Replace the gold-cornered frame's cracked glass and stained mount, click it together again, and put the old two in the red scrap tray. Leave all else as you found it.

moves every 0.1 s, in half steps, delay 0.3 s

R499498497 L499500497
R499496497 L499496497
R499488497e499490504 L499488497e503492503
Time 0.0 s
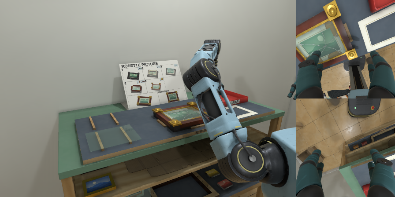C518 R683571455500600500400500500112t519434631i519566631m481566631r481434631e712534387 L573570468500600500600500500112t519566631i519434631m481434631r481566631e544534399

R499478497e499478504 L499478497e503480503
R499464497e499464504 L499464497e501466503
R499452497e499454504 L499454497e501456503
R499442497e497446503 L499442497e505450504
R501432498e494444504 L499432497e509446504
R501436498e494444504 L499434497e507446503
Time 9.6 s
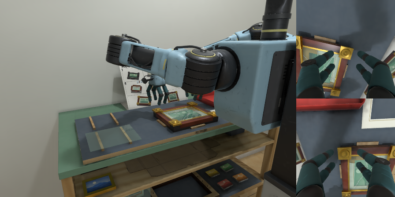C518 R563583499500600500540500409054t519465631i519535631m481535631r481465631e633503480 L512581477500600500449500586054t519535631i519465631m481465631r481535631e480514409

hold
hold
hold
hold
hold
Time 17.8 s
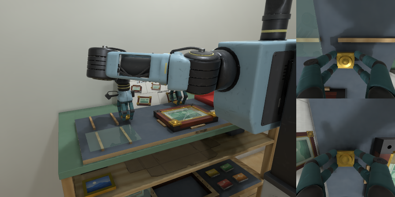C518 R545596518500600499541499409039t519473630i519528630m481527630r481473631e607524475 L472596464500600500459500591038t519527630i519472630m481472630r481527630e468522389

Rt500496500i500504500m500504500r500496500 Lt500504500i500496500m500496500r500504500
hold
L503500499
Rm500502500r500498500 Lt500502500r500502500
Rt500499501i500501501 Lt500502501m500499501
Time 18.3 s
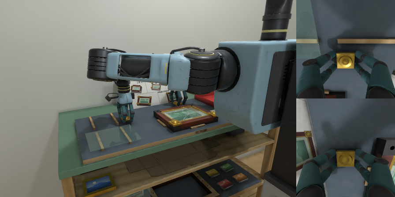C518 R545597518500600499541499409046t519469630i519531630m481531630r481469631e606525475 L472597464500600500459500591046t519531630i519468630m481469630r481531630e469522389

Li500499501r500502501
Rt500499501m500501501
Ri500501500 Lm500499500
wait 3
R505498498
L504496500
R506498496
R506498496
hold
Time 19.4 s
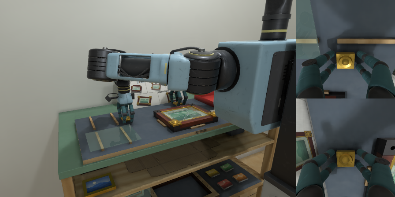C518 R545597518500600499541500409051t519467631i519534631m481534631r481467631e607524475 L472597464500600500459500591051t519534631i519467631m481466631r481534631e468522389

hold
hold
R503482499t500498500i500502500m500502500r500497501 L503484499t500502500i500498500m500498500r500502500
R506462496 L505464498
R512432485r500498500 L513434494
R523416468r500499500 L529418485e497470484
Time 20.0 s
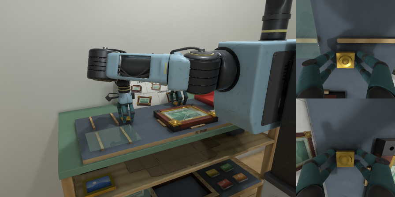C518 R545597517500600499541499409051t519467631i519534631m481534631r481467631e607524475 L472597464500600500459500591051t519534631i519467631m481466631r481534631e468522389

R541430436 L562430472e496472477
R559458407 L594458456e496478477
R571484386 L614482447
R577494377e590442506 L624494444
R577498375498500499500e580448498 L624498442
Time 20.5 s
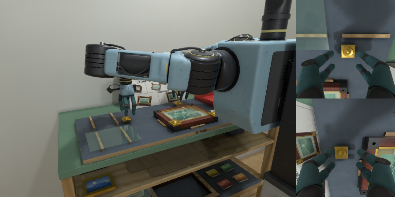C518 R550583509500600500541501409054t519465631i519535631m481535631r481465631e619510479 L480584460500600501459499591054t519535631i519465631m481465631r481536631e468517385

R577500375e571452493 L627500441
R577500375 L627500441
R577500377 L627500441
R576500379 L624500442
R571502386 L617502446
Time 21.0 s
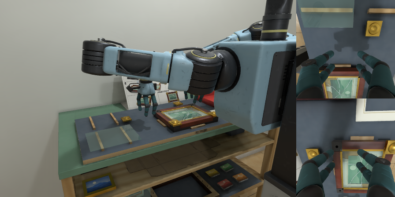C518 R565583484499600501541502409054t519465631i519535631m481535631r481465631e637499479 L506583449499600501459499591054t519535631i519465631m481465631r481536631e467516384

R556506408 L592506456e515490540
R540512434 L563510468
R522510464 L537510482
R511506483
L506502496500500500500
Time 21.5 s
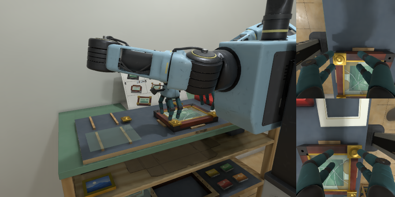C518 R578583463499600501541501409054t519465631i519535631m481535631r481465631e645494477 L526583440499600501459499591054t519535631i519465631m481465631r481536631e470514391

hold
hold
hold
hold
hold
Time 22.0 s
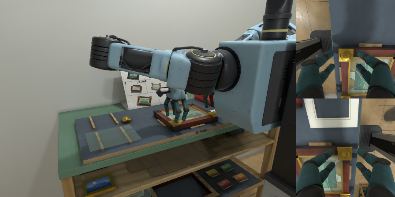C518 R580584460500600500541500409054t519465631i519535631m481535631r481465631e646494477 L529584438500600501459499591054t519535631i519465631m481465631r481536631e470514392

hold
hold
hold
R498500499 L501500498
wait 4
R503514499 L501514498
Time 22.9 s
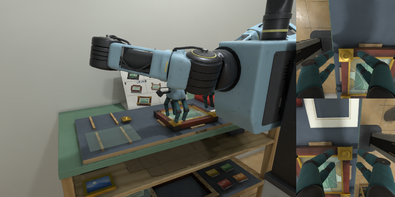C518 R579585461500600500541500409054t519465631i519535631m481535631r481465631e645494477 L529585438500600500459499591054t519535631i519465631m481465631r481536631e470514392

R501528498 L501528498
R501540498 L500538500
R501540498 L500540500
R501528498 L500528500
hold
hold
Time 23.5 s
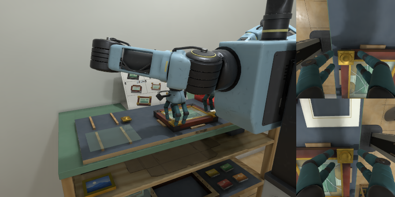C518 R579591461500600500541500409054t519465631i519535631m481535631r481465631e643496478 L529591438500600500459500591054t519535631i519465631m481465631r481536631e470516393

Rt500506500i500494500m500494500r500506500 Lt500494500i500506500m500506500r500494500
Rt500512500i500488500m500488500r500512500 Lt500488500i500512500m500512500r500488500
Rt500512500r500512500 L501504498t500488500r500488500
Rt500506499i500492498m500491498r500509498 Lt500494499i500508498m500508499r500490499
R503504497498502499500t500513496i500478493m500477492r500522493 Lt500488496i500523492m500522493r500478493
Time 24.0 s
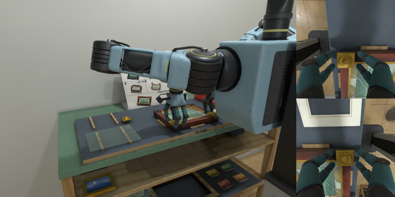C518 R579591461499600501541501409047t519467631i519531631m481531631r481467631e642497478 L529591439499600502459498591047t519532631i519469631m481469631r481533631e470517393

Rt500523491i500465484m500464484r500535485 Lt500478492i500536484m500535485r500466486
Rt500525491i500463483m500463482r500538483 Lt500476491i500537483m500537483r500464484
Li500537483
L501504498496498499500
R503500499498508499500 L501500498498492499500
R503498499498514499500 L501498498498486499500t500478492
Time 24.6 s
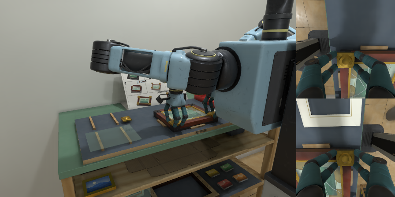C518 R579592461499600501541501409037t518473630i519526630m481526631r481473630e642497478 L529591438499600501459498591037t518527630i519473631m481473631r481527630e470517393

R503498499498514499500
hold
R501496498500500500500 L501498498500500500500
R501494498500494500500 L501496498500506500500
R501492498500490500500 L501494498500510500500
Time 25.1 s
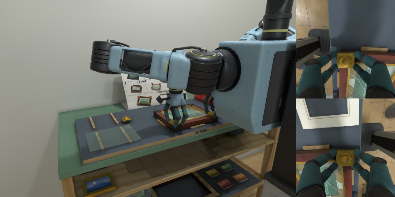C518 R579591461500600500535500406037t518473630i519526630m481526631r481473630e643497478 L529591438500600500454500589037t518527630i519473631m481473631r481527630e470517393

R501494498500488500500 L501492498500510500500
hold
L503496499500504500500
R503498499
hold
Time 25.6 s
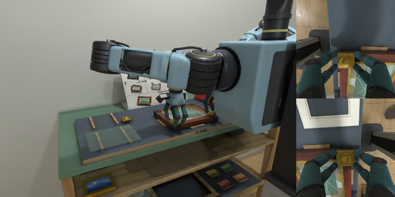C518 R579590461500600500540500408037t518473630i519526630m481526631r481473630e643497478 L529590438500600500458500591037t518527630i519473631m481473631r481527630e470517393

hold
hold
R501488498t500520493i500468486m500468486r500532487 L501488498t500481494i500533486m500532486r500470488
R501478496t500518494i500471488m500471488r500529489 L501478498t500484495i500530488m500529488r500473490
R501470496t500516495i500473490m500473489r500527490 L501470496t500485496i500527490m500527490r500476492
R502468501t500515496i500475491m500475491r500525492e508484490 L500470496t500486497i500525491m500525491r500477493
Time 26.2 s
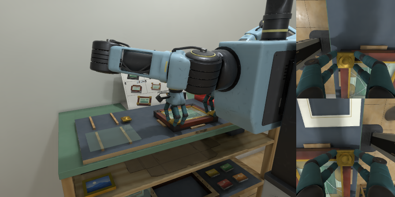C518 R579590461500600500541500409037t518473630i519526630m481526631r481473630e643496478 L529590438500600500459500591037t518527630i519473631m481473631r481527630e470517393

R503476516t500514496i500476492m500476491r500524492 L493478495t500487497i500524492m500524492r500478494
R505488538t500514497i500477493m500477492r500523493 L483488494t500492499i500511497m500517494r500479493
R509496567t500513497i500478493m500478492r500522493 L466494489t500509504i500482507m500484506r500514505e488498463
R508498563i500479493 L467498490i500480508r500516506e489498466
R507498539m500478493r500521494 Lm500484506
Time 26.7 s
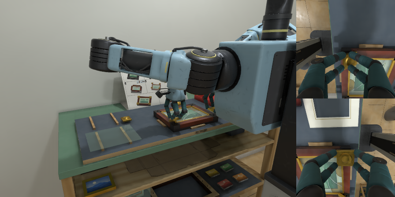C518 R579585463499600500541500409038t518472630i519527631m481527631r481472630e646494477 L528585438500600500459500591000t518513627i519497623m481495624r481507625e470515390

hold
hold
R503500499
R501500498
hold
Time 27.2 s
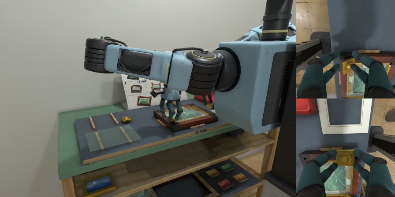C518 R580584471500600500541500409038t518472630i519527631m481527631r481472630e649496477 L523585437500600500459500591029t518522631i519478631m481478631r481523631e468515386

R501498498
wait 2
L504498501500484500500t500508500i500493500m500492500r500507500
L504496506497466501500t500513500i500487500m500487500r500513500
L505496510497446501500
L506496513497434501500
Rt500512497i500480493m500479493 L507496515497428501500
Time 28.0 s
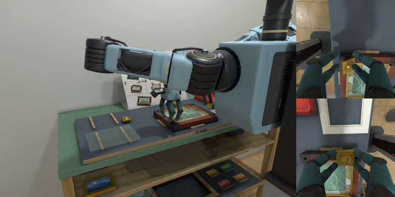C518 R580584471500600500541500409038t518472630i519527631m481527631r481472630e649496477 L524584437500600500452500588041t518529631i519472631m481472631r481528631e468515387

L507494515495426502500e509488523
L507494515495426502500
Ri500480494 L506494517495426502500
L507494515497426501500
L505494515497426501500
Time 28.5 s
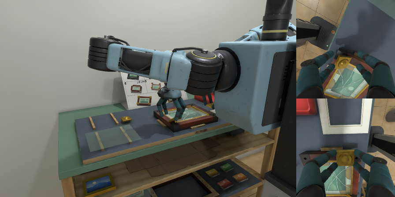C518 R580584471500600500541500409038t518472630i519527630m481527631r481472630e649496477 L525583441500600496412502548054t518535631i519465631m481465631r481535631e470514391

L505494515497426501500
L505496515495426502500e507492515
L507496515495426502500e507492515
L508496514495428502500e509492516
L506494513497434501500e507494511
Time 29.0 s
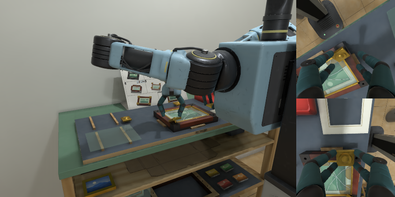C518 R580584471500600500541500409038t518472630i519527630m481527631r481472630e649496477 L526583444501600494400502501054t518535631i519465631m481465631r481536631e472513395

L505494510497442501500
L503496508500462500500
L503498503500480500500
hold
hold
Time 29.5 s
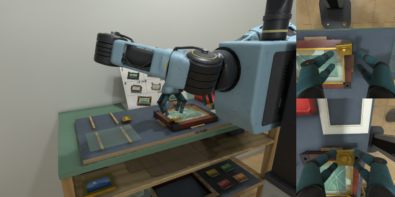C518 R580584471500600500541500409038t518472630i519527630m481527631r481472630e649496477 L527582447504600492410500455054t518535631i519465631m481465631r481536631e473511397

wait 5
L501508496
L500518496
L500530496500498500500
L500536496500496500500
L501534496
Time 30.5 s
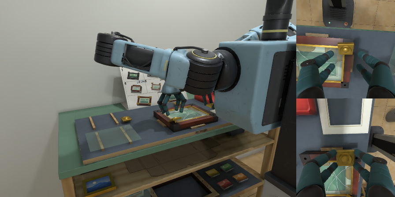C518 R580584471500600500541500409038t518472630i519527630m481527631r481472630e649496477 L527583447504600492411500454054t518535631i519465631m481465631r481536631e473512397

L501530496
L502520494500498500500
hold
hold
Lt500494500i500506500m500506500r500494500
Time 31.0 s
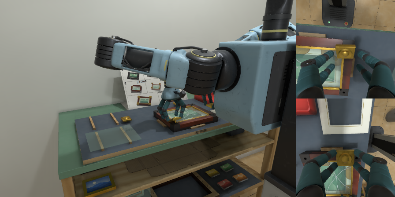C518 R580584471500600500541500409038t518472630i519527630m481527631r481472630e649496477 L527590446504600492412500452054t518535631i519465631m481465631r481536631e473515398

Lt500488500i500512500m500512500r500488500
Lt500491500i500509500m500508500r500491500
Lt500496499i500506499m500506499r500494499
Lt500494498i500511497m500510497r500491497
Lt500490497i500517495m500515496r500486496
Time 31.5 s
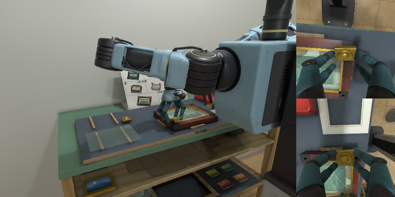C518 R580584471500600500541500409038t518472630i519527630m481527631r481472630e649496477 L527590446504600492412500452041t518528631i519471631m481473631r481527631e473515398

hold
Lt500488497i500519495m500510497r500490497
Lr500494499
hold
Lm500501500r500499500
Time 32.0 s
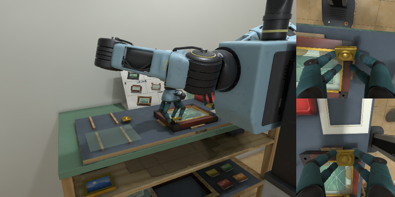C518 R580584471500600500541500409038t518472630i519527630m481527631r481472630e649496477 L527590446504600492412500452039t518527630i519472631m481486628r481515628e473515398

hold
hold
L501488498
L499478497
L494464493501494503500
L489456489502486507500
